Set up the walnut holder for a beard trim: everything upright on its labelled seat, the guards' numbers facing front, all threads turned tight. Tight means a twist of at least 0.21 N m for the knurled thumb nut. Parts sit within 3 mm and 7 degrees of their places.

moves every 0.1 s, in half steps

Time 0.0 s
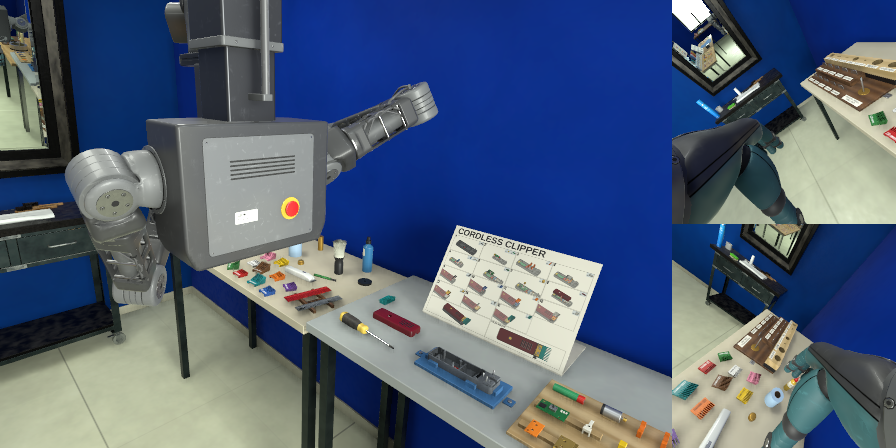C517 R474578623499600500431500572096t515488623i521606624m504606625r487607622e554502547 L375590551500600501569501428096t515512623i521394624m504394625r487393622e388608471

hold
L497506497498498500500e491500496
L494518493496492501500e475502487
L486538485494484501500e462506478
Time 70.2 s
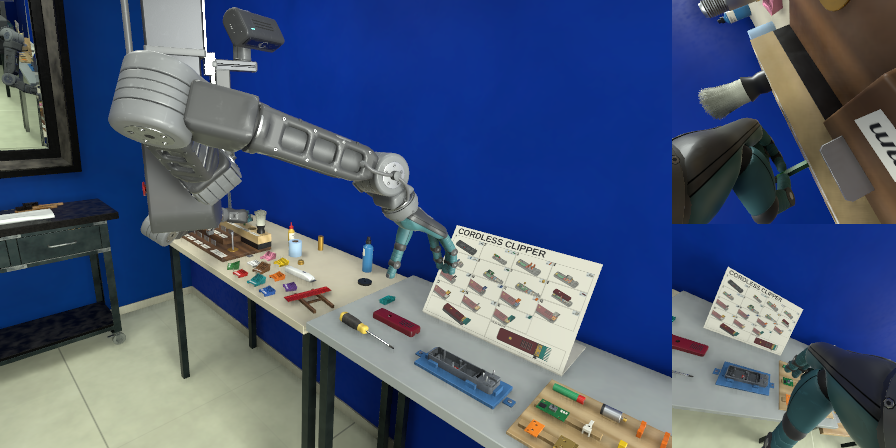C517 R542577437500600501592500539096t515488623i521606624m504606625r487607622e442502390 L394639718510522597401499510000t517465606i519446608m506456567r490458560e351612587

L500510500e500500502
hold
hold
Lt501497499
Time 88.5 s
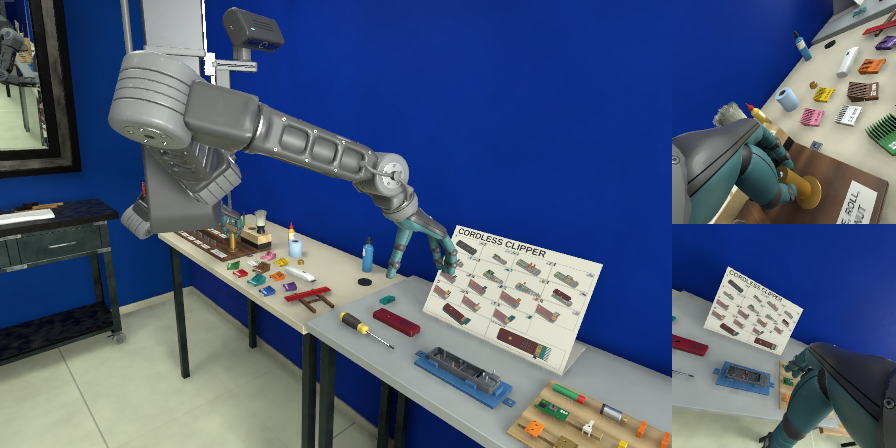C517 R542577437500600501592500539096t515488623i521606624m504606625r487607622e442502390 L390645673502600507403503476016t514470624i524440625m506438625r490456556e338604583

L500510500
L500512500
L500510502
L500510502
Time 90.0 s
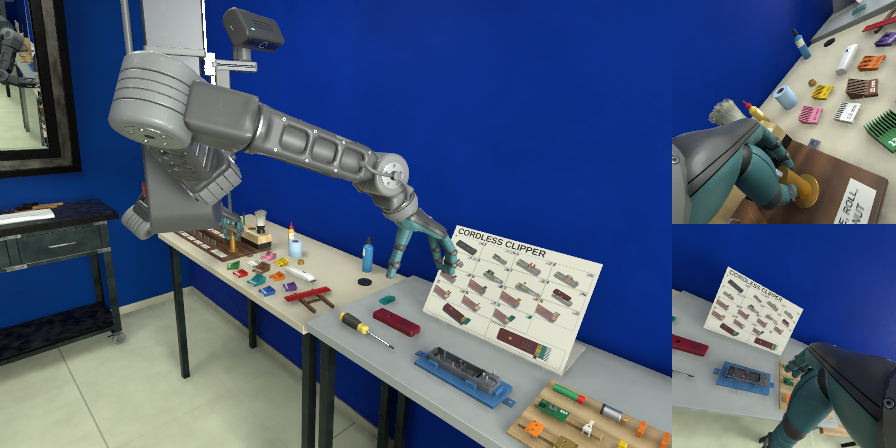C517 R542577437500600501592500539096t515488623i521606624m504606625r487607622e442502390 L390648673502600507403503476019t515472624i524439626m506437625r490456556e338605583

Lt500504500i500495500m500496500
Lt500513500i500485500m500487500r500502503
Lt500520500i500478500m500480500r500501505
Lt500515500r500501505
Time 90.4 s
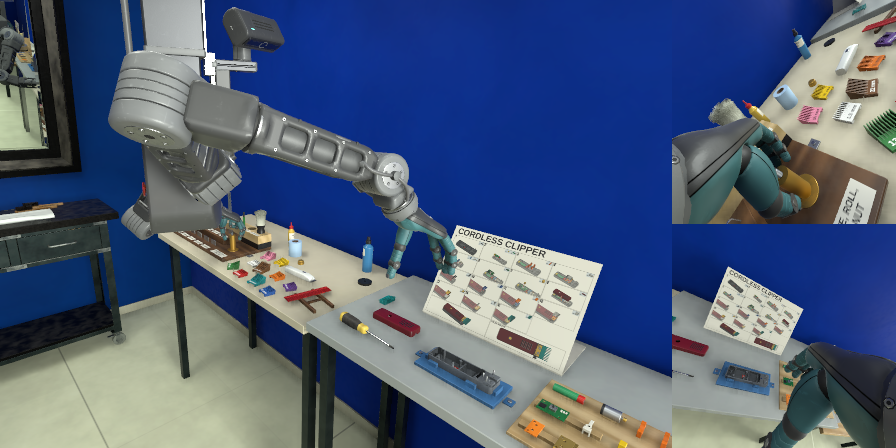C517 R542577437500600501592500539096t515488623i521606624m504606625r487607622e442502390 L390648673502600507403503476053t515488624i524420626m506420625r490458560e338605583

Lr500501505
Lr500501504
Lr500501504
hold
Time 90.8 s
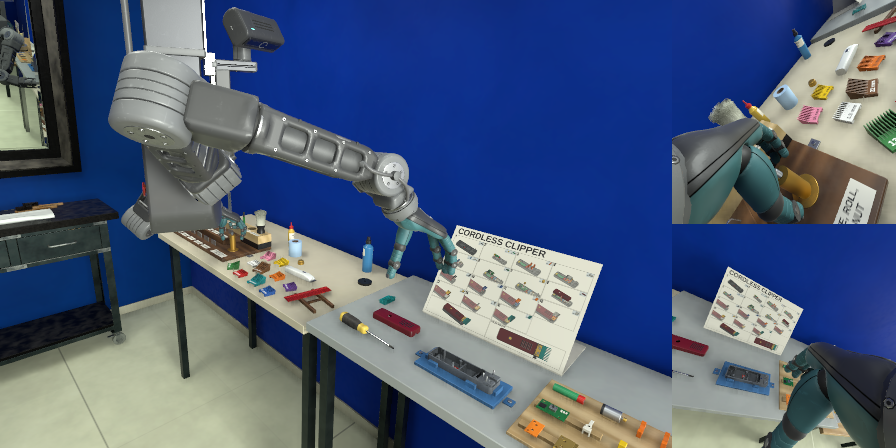C517 R542577437500600501592500539096t515488623i521606624m504606625r487607622e442502390 L390648673502600507403503476062t515492624i524415626m506415625r490459565e338605583

hold
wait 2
L500494500
L500486500
L502472500
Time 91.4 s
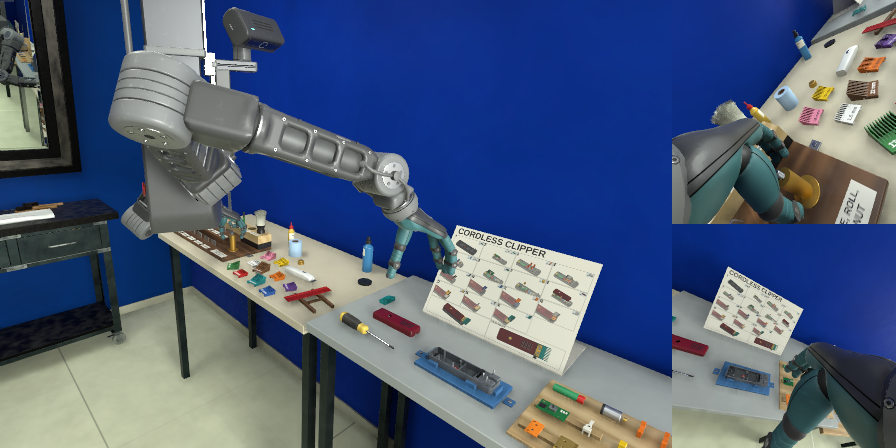C517 R542577437500600501592500539096t515488623i521606624m504606625r487607622e442502390 L390646673502600507403503476062t515492624i524415626m506415625r490459566e338604583

L506458499
L521446495498502500500
L541438491498504500500
L562436486
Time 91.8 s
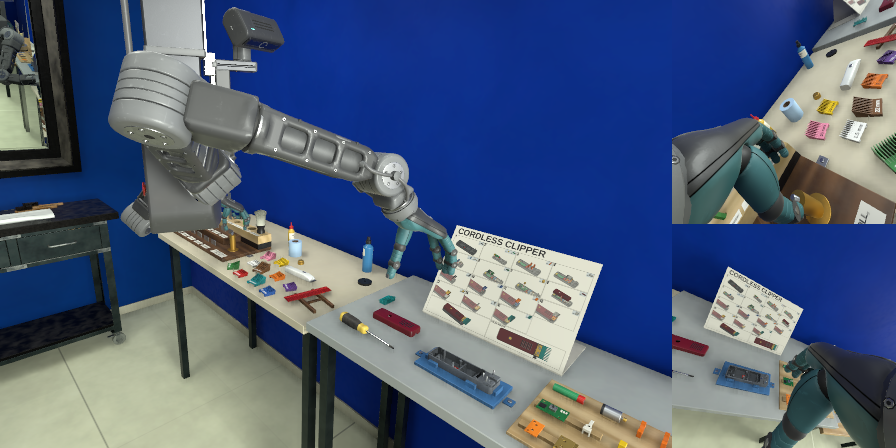C517 R542577437500600501592500539096t515488623i521606624m504606625r487607622e442502390 L396634672501600507403503478062t515492624i524415626m506415625r490459566e336603585

L578436482500504500500
L589448478498506500500
L596462478498508500500
L601478475498508500500
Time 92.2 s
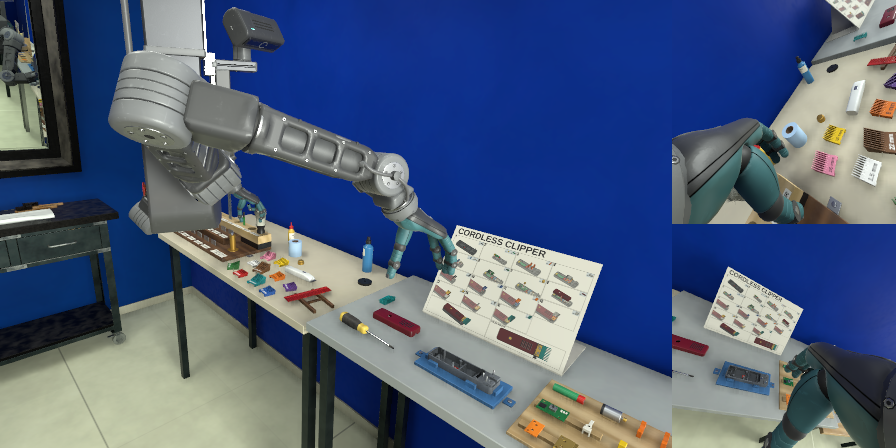C517 R542577437500600501592500539096t515488623i521606624m504606625r487607622e442502390 L414624667501600506402502482062t515492624i524415626m506415625r490459566e339604593

L605488474498508500500
L607492474498508500500
L607492474498508500500e549514546
L607494474500506500500
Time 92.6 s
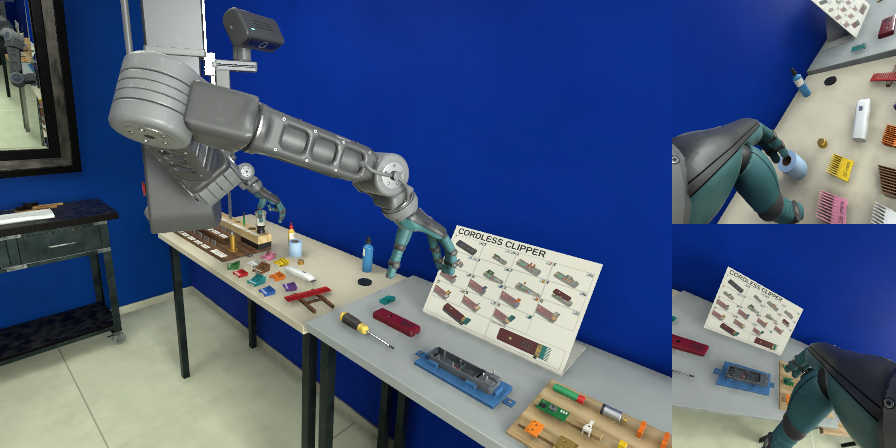C517 R542577437500600501592500539096t515488623i521606624m504606625r487607622e442502390 L437623661501600505401501487062t515492624i524415626m506415625r490459566e347606603

L607494474498506500500
L607494474498508500500
L607492474500508500500
L607494474500508498500
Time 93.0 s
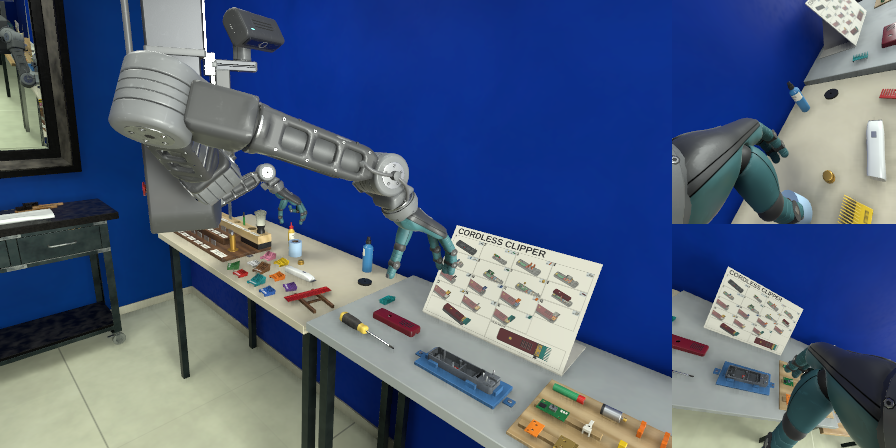C517 R542577437500600501592500539096t515488623i521606624m504606625r487607622e442502390 L459621656500600504400500493062t515492624i524415626m506415625r490459566e360607614

L607494474498508498500
L605494474498506500500
L607492474498506500500e590502525
L607494474500508498500e594500517
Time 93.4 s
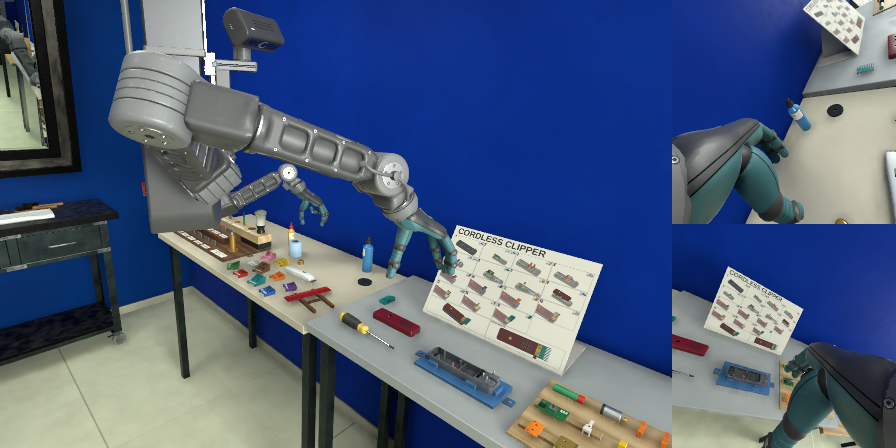C517 R542577437500600501592500539096t515488623i521606624m504606625r487607622e442502390 L478620651500600503400500497062t515492624i524415626m506415625r490459566e378607621

L607494474500508498500e595498513
L607494474498508500500e596492509
L607496474498506500500
L609496473500506498500
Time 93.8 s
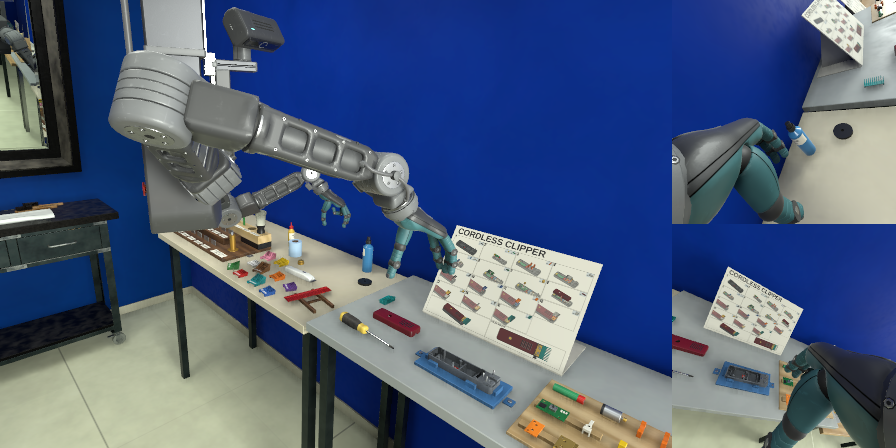C517 R542577437500600501592500539096t515488623i521606624m504606625r487607622e442502390 L504619644499600501400499503062t515492624i524415626m506415625r490459566e398605623

L606500472500508498500
L607500474498508500500
L607502476498506500500
L598506478500506498500
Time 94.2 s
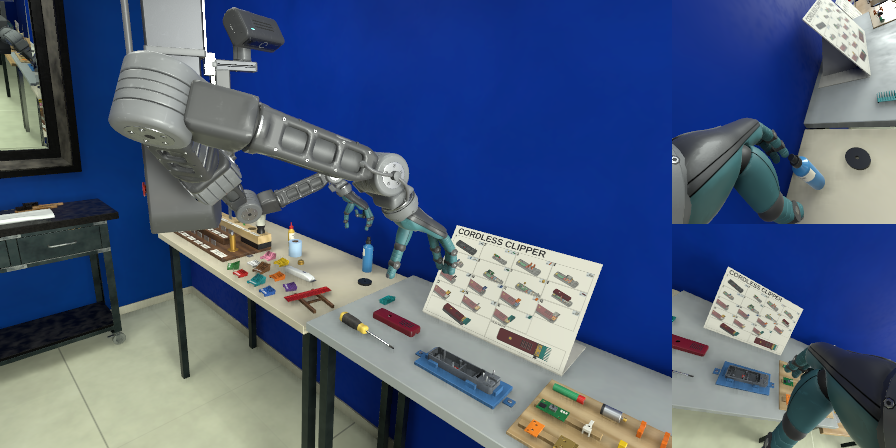C517 R542577437500600501592500539096t515488623i521606624m504606625r487607622e442502390 L526619639499600500400499508062t515492624i524415626m506415625r490459566e418600621

L580516480500506498500
L552522486
L527522492
L510516498
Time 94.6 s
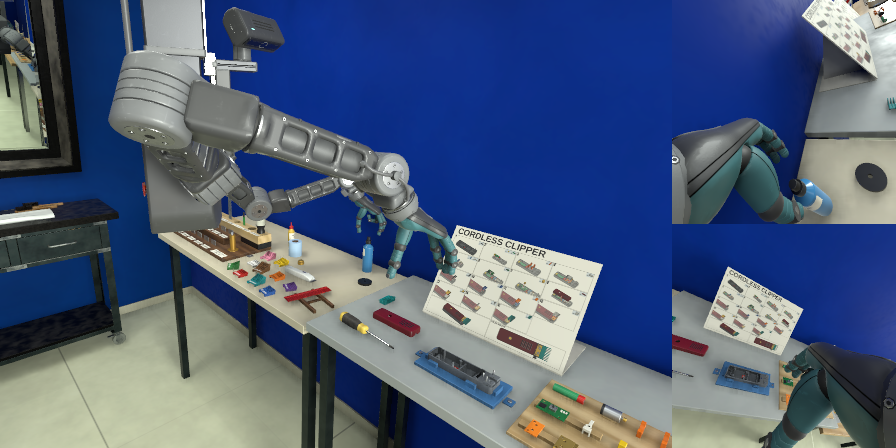C517 R542577437500600501592500539096t515488623i521606624m504606625r487607622e442502390 L536623636499600500401499511062t515492624i524415626m506415625r490459566e428596618

hold
hold
hold
L498510500
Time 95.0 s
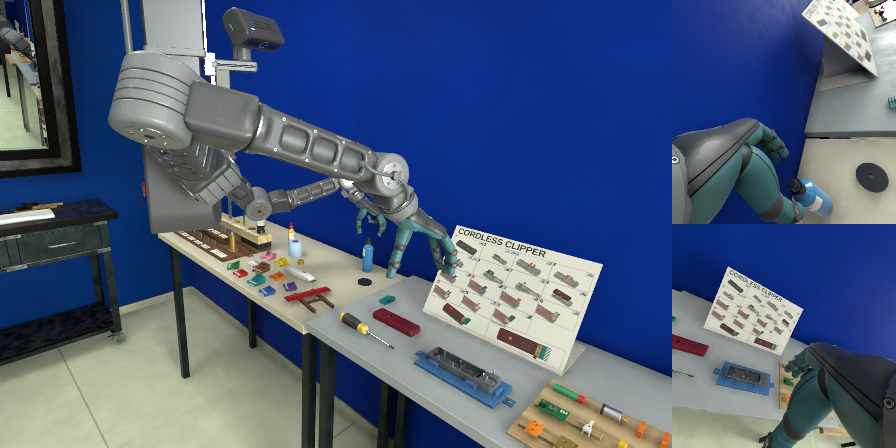C517 R542577437500600501592500539096t515488623i521606624m504606625r487607622e442502390 L536623636500600500401500510062t515492624i524415626m506415625r490459566e428596618

L500520502
L500534502
L500542502500502500500
L498548502
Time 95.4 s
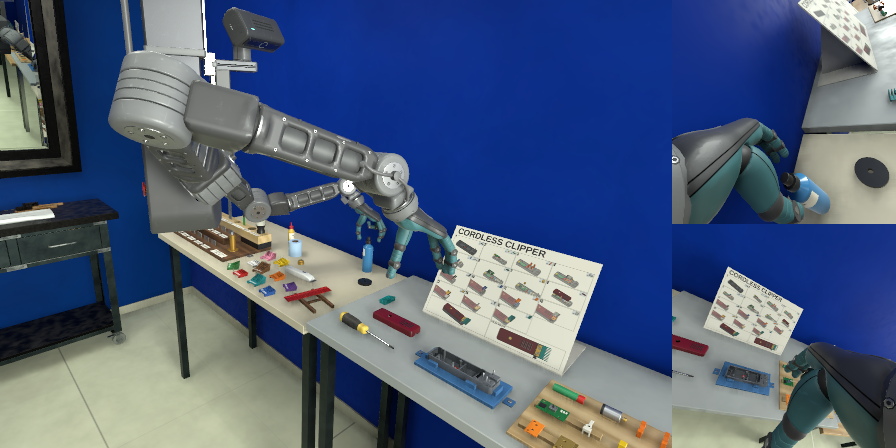C517 R542577437500600501592500539096t515488623i521606624m504606625r487607622e442502390 L536631637500600500401500511062t515492624i524415626m506415625r490459566e428597617

L498546502
L500544500
L500542500
L500536500
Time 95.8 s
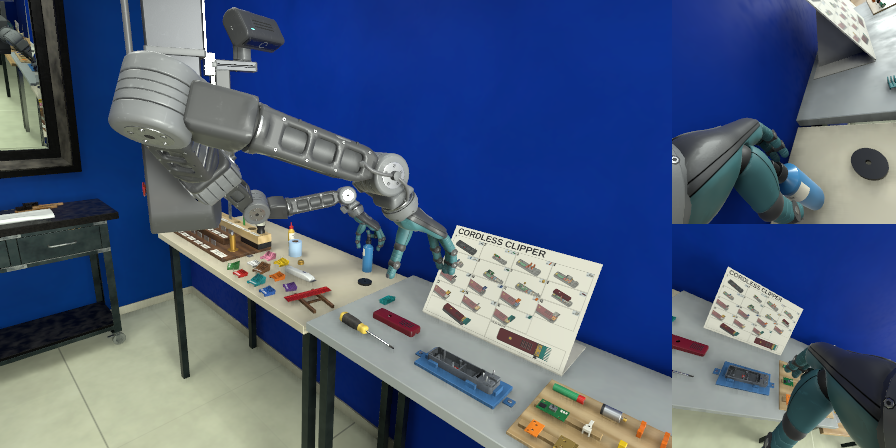C517 R542577437500600501592500539096t515488623i521606624m504606625r487607622e442502390 L536640637500600500401500511062t515492624i524415626m506415625r490459566e427598616

L500526500
L500514500
hold
hold
hold
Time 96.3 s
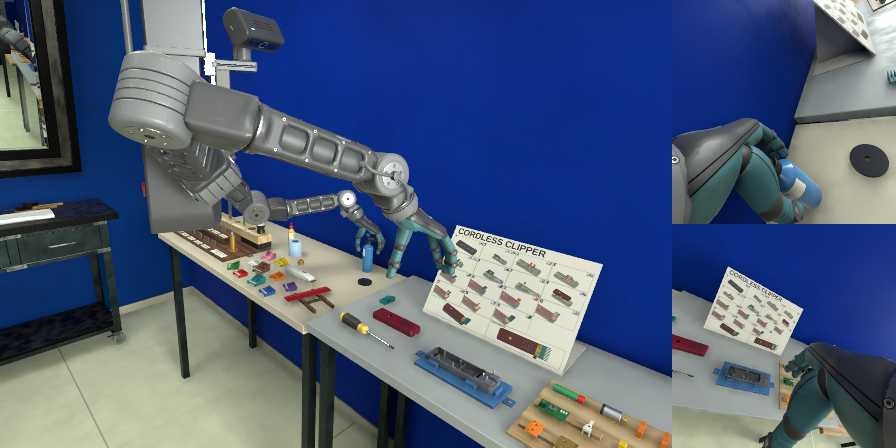C517 R542577437500600501592500539096t515488623i521606624m504606625r487607622e442502390 L536642637500600500401500511062t515492624i524415626m506415625r490459566e427599615

Lt500487500i500511500m500512500
hold
Lt500488500i500511500m500512500
Lt500492500i500506500m500505500
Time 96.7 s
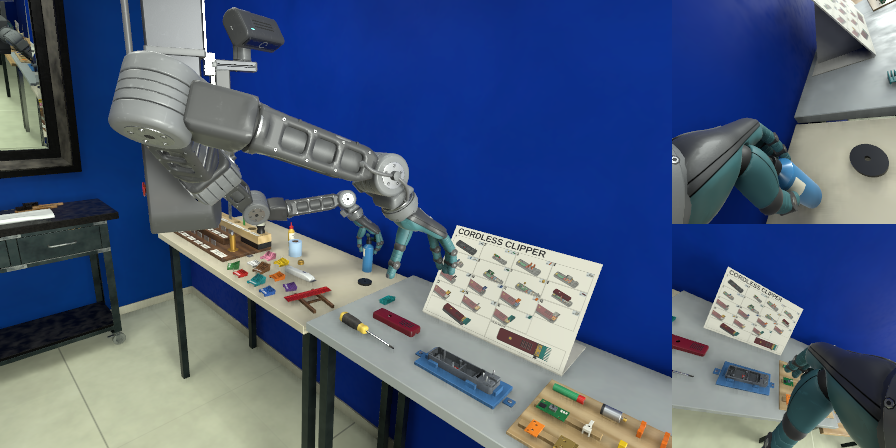C517 R542577437500600501592500539096t515488623i521606624m504606625r487607622e442502390 L536642637500600500401500511036t515479624i524427626m506428625r490459566e427599615

Lt500498500i500506500m500505500
Lt501498499i500502499m500502499
Lt501489498i499505499m500506498r500500498
Lt502480495i499508498m500508497r500500497
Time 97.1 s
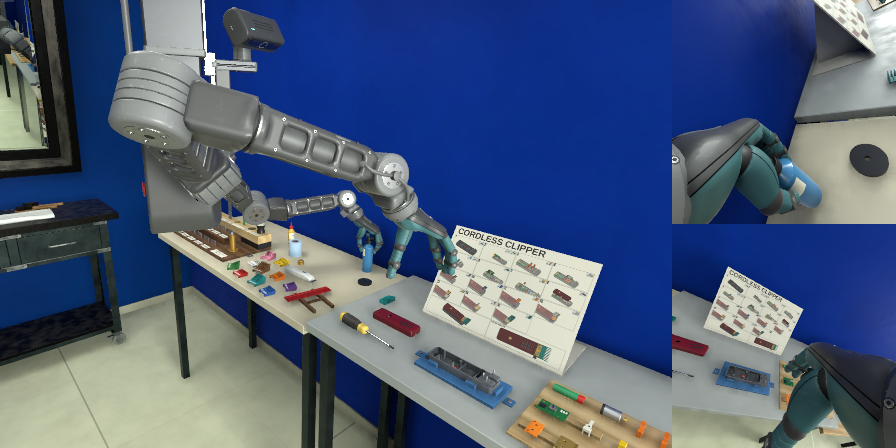C517 R542577437500600501592500539096t515488623i521606624m504606625r487607622e442502390 L536642637500600500401500511034t515478624i523429625m506430625r490459565e427599615

L500498500t502480495i499509498m500509497r500500497
Lt502479494i499512497m500511496r500500497
Lr500500497
Lt501480495r500500497
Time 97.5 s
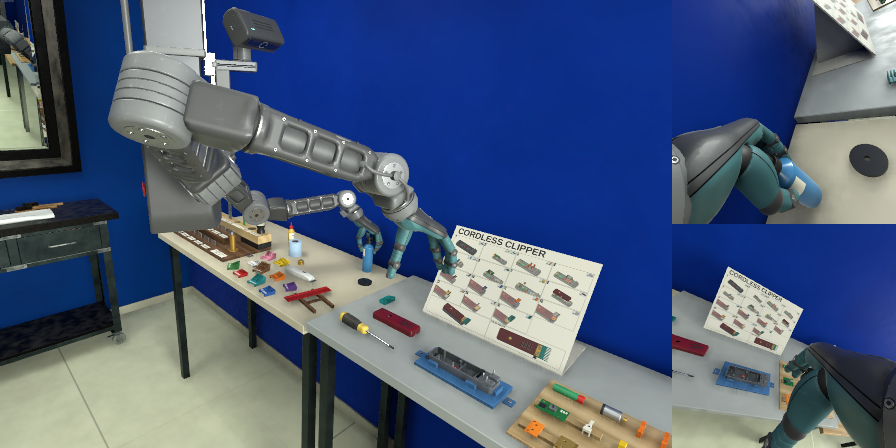C517 R542577437500600501592500539096t515488623i521606624m504606625r487607622e442502390 L536642637500600500401500511032t515477624i524430625m507430625r490459561e427599615

Lm499511497r500499497
hold
Lt502479495r500499497
L500496500
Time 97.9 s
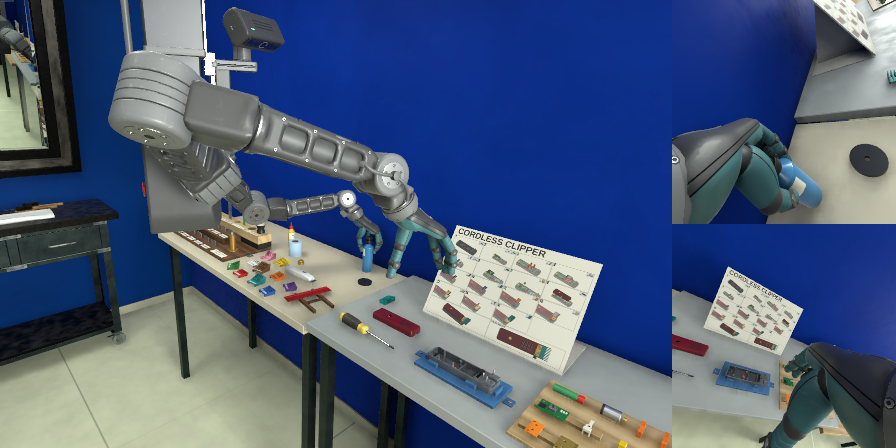C517 R542577437500600501592500539096t515488623i521606624m504606625r487607622e442502390 L536642637500600500401500511032t515478624i524430625m506430625r490458557e427599615

hold
Lr500499499
L500496500
L500488500
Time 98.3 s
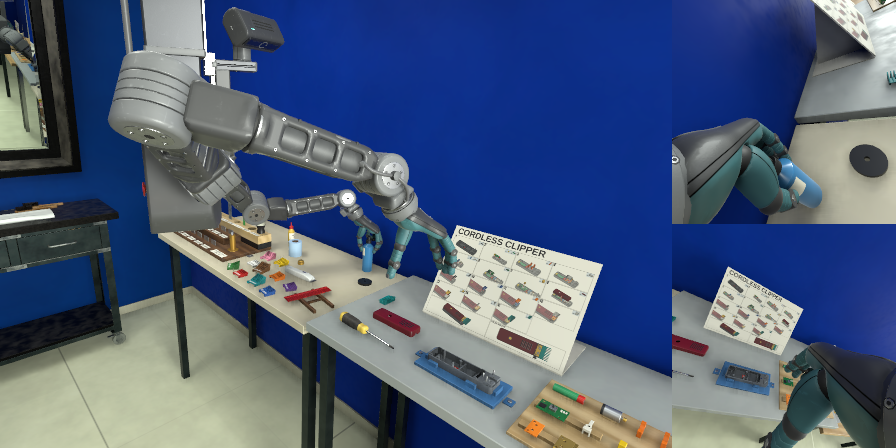C517 R542577437500600501592500539096t515488623i521606624m504606625r487607622e442502390 L536641637500600500401500511032t515478624i524430625m506430625r490457556e427599615

L493474504
L480460511500498498500
L456454522500496498500
L431454532502494498500
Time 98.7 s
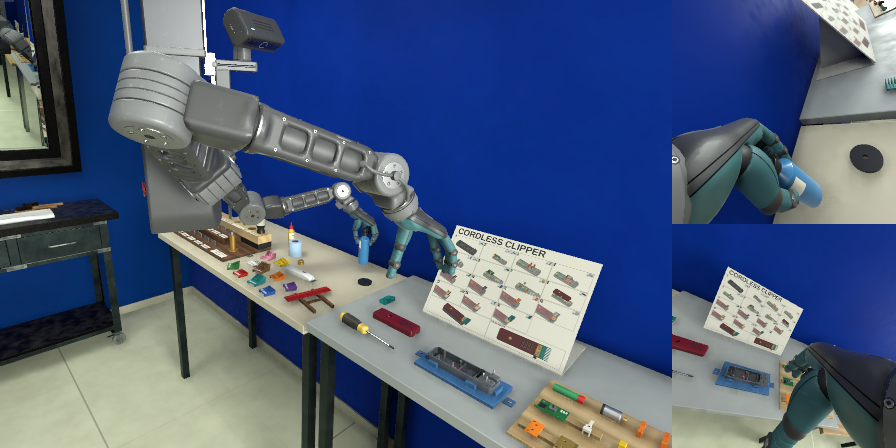C517 R542577437500600501592500539096t515488623i521606624m504606625r487607622e442502390 L530633640501600500400501509032t515478624i524430625m506430625r490457556e422600618

L415456540502494498500
L407458544502494498500
L406458546502494500500e423512522
L404460547500494500500
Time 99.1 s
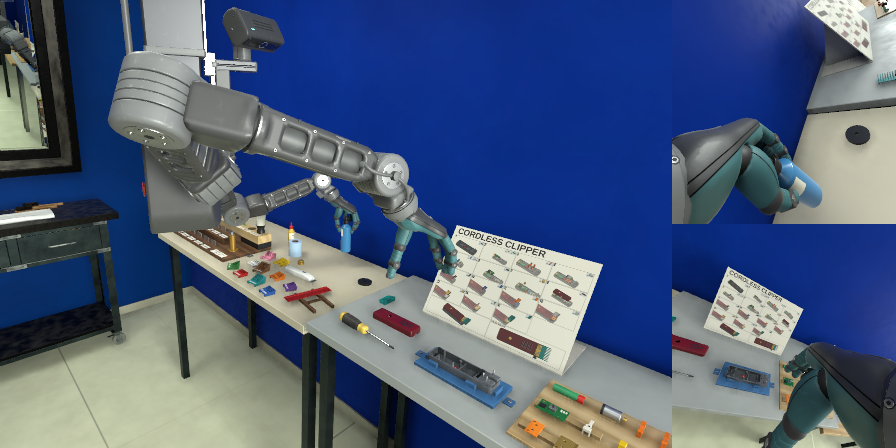C517 R542577437500600501592500539096t515488623i521606624m504606625r487607622e442502390 L510625649503600502400503505032t515478624i524430625m506430625r490457556e406603623

L406460546500494498500
L404458547502492498500
L404458547502492498500
L405460544502494498500
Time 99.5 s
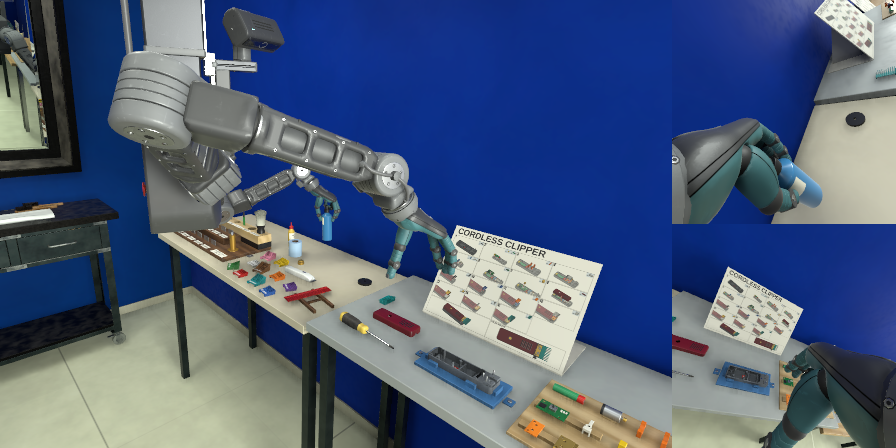C517 R542577437500600501592500539096t515488623i521606624m504606625r487607622e442503390 L490616659505600503400505499032t515478624i524430625m506430625r490457556e390603627

L406460546502494500500t501479494
L406458546502494500500e439492502
L404458547502492498500
L405460544500492498500
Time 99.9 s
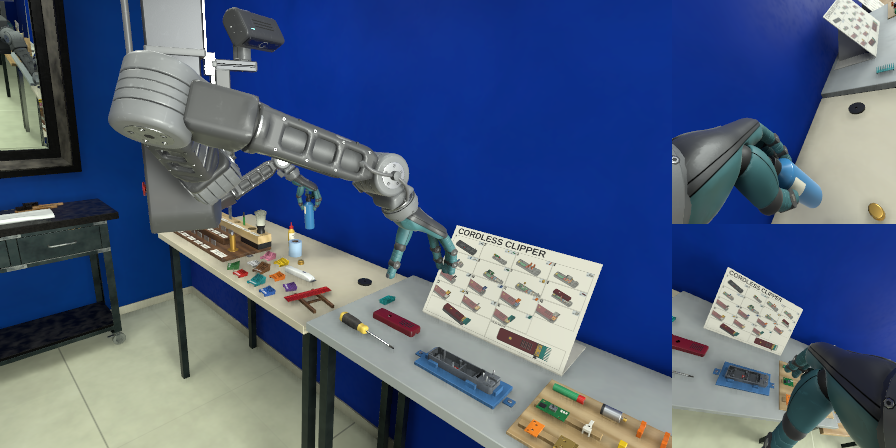C517 R542577437500600501592500539096t515488623i521606624m504606625r487607622e442502390 L471608668507600505400507494032t515478624i524430625m506430625r490457556e376602627

L404460547500494500500
L406458548502494498500
L406458546502492498500
L405458544502492500500
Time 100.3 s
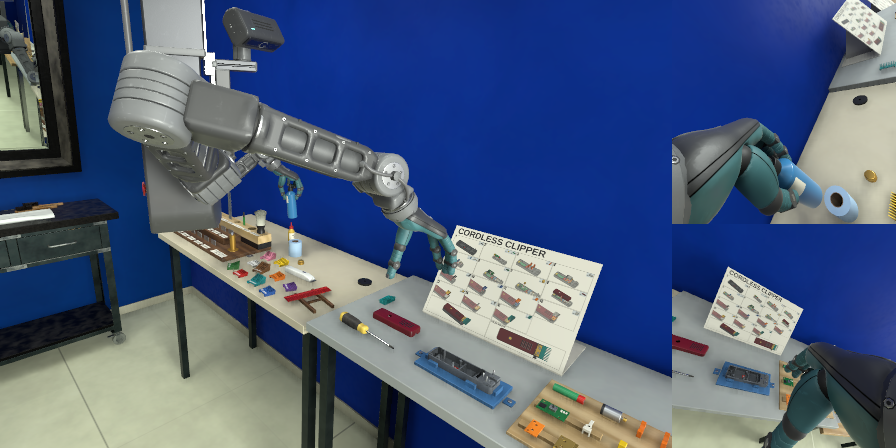C517 R542577437500600501592500539096t515488623i521606624m504606625r487607622e442502390 L451600678508600506401509489032t515478624i524430625m506430625r490457556e366600626

L406458546502494500500
L404460548502494498500
L404464547502492498500
L402470547502492498500
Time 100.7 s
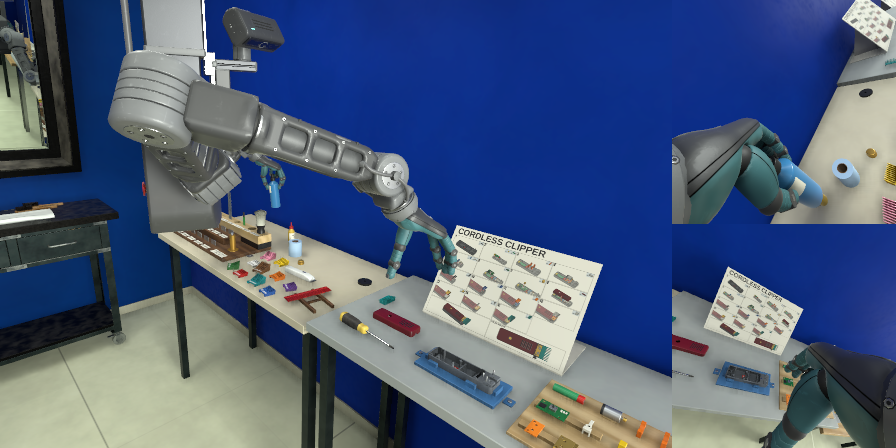C517 R542577437500600501592500539096t515488623i521606624m504606625r487607622e442502390 L431592688510599508402511484032t515478624i524430625m506430625r490457556e359598626

L402482547502492500500
L402496547502494500500
L411518543502494498500
L426544535502494498500
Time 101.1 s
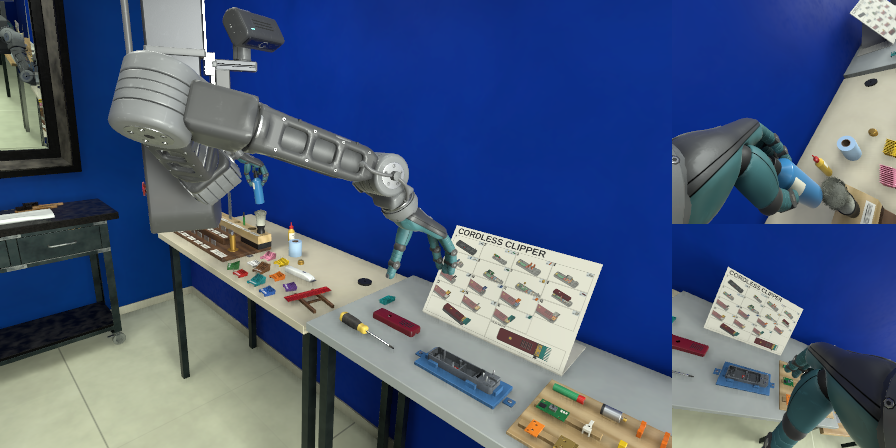C517 R542577437500600501592500539096t515488623i521606624m504606625r487607622e442502390 L412593697511599509403513480032t515478624i524430625m506430625r490457556e355598624

L447570527502496500500
L463592517502496500500
L474600512
L481596506
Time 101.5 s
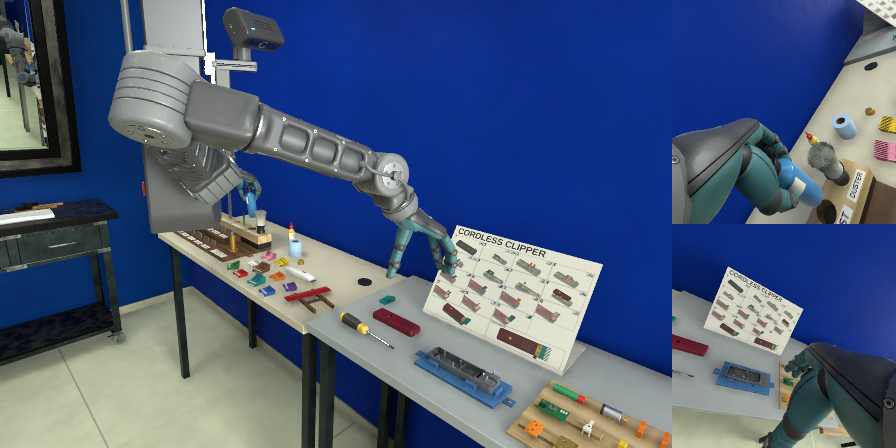C517 R542577437500600501592500539096t515488623i521606624m504606625r487607622e442502390 L404612701511599510403513478032t515477624i524430625m506430625r490457556e354602616

L487574507
L495546503
L498522502
L500508500
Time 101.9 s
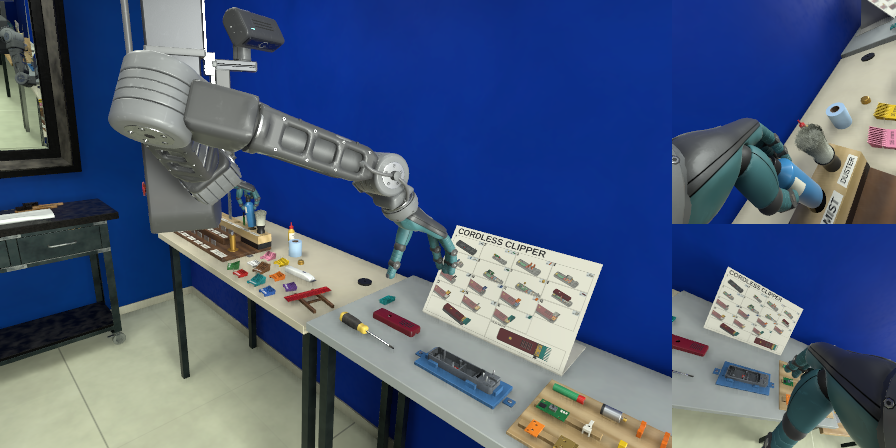C517 R542577437500600501592500539096t515488623i521606624m504606625r487607622e442502390 L403621702511599510403513478032t515477624i524430625m506430625r490457556e354604613

hold
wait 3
L500500500502500500500
L500506502
L500510502504500499500
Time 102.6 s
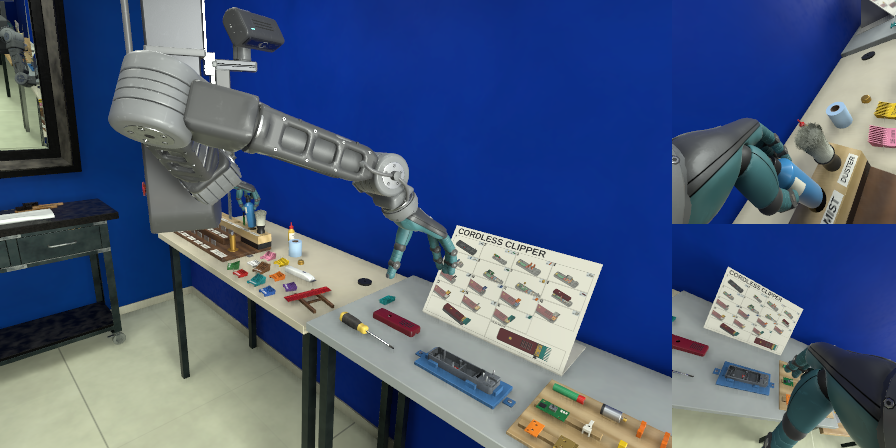C517 R542577437500600501592500539096t515488623i521606624m504606625r487607622e442502390 L403622702511599511403513478032t515477624i524430625m506430625r490457556e354605612

L500512500504500499500
L498510500
L498510500502500500500
L498506500
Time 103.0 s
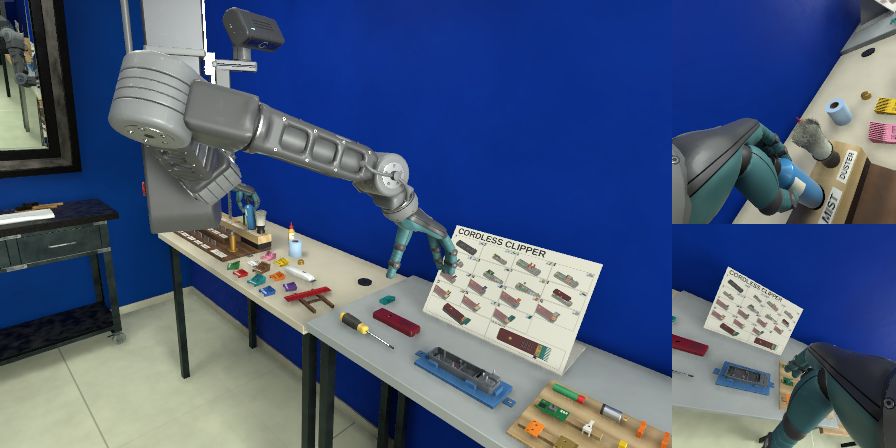C517 R542577437500600501592500539096t515488623i521606624m504606625r487607622e442502390 L403624702512598513403514478032t515477624i524430625m506430625r490457556e354606611

L497506497
L497504497
L500504500498500500500
L503504503495500503500
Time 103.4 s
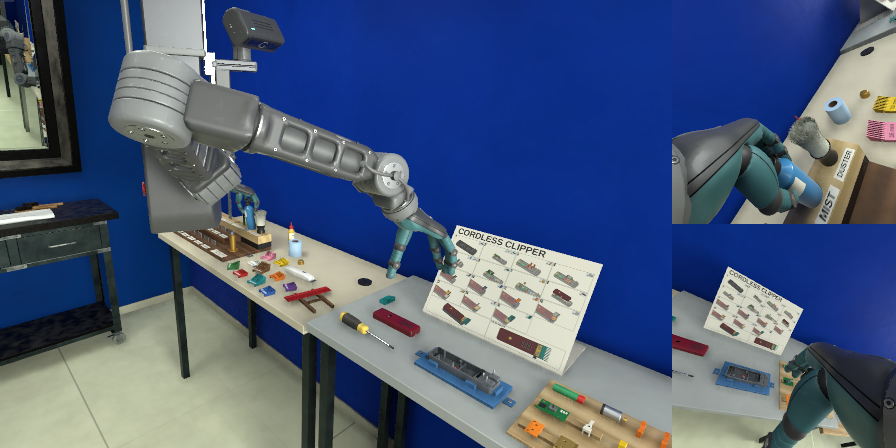C517 R542577437500600501592500539096t515488623i521606624m504606625r487607622e442502390 L402625701512598513403514478032t515477624i524430625m506430625r490457556e354606610

L508504506494500508500
L508504508492500510500
L508506508492500508500
L506506509494500508500
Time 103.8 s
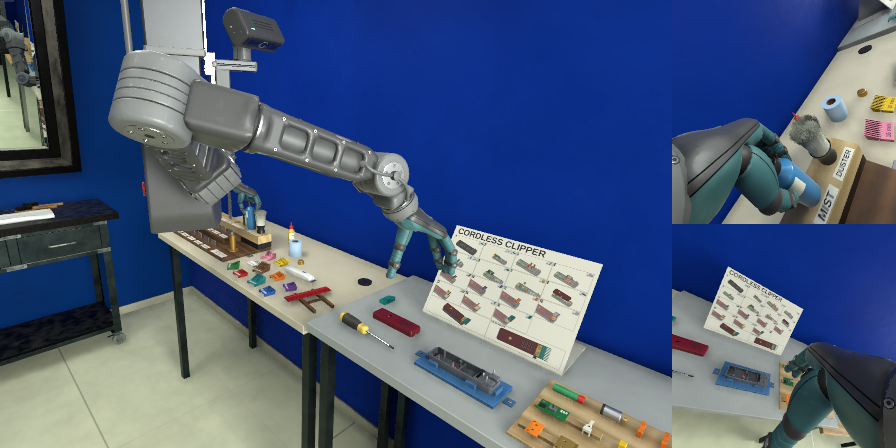C517 R542577437500600501592500539096t515488623i521606624m504606625r487607622e442502390 L404626703506600508403508478032t515477624i524430625m506430625r490457556e354604614

L508508506494500508500
L506508507494500508500
L505510505495500505500
L503510503497500503500
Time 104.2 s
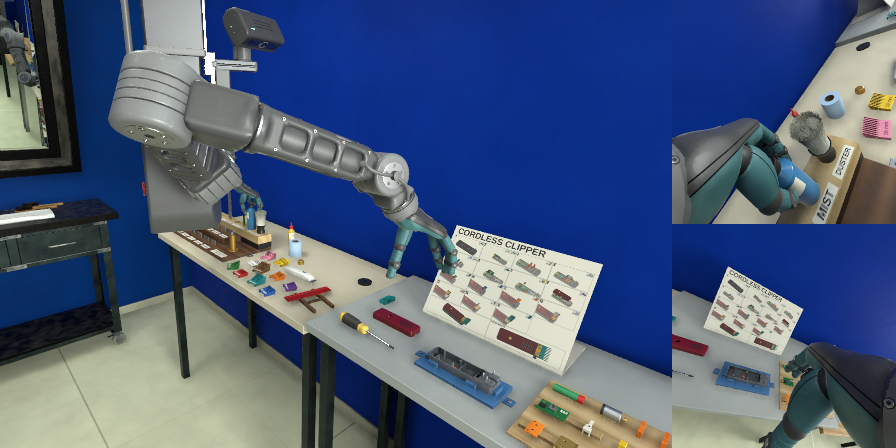C517 R542577437500600501592500539096t515488623i521606624m504606625r487607622e442502390 L405628704501600503403502478032t515477624i524430625m506430625r490457556e355602618

L500510502m500511496
L500510502
L500512500
L500512500
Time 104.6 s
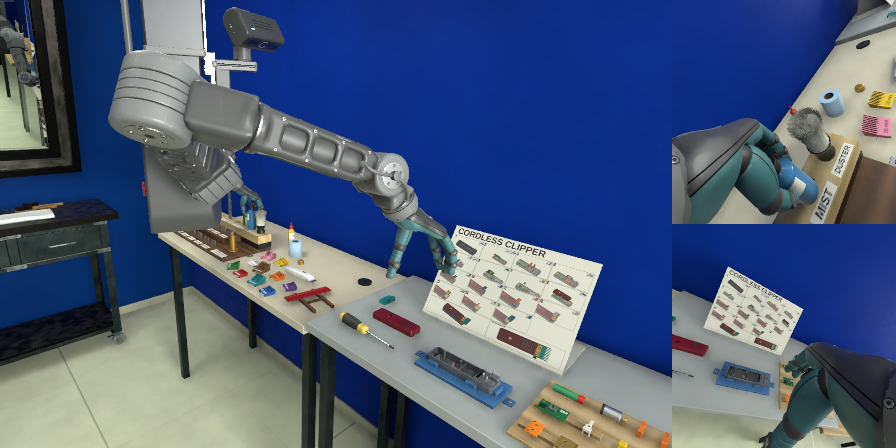C517 R542577437500600501592500539096t515488623i521606624m504606625r487607622e442502390 L405631704501600502403501478032t515478624i524430625m506430625r490457556e355602618

L500512500
L500510500
L500510500
L500510500
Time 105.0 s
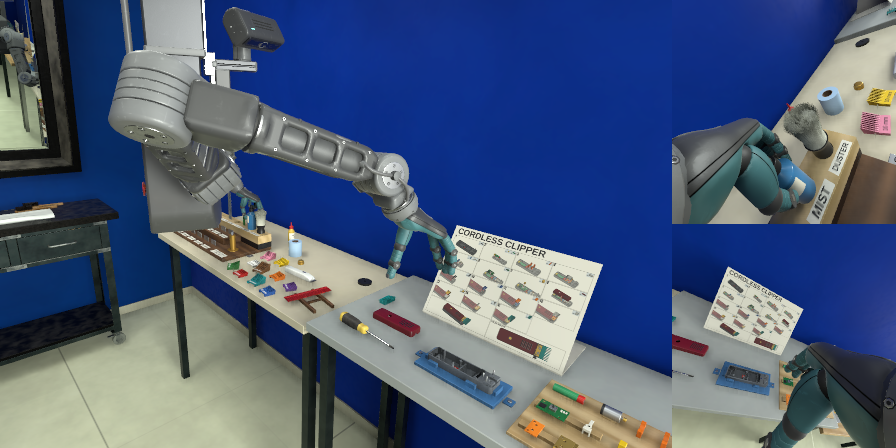C517 R542577437500600501592500539096t515488623i521606624m504606625r487607622e442502390 L405633704501600502403501478032t515477624i524430625m506430625r490457556e356603617

hold
L500498500
hold
L500500500
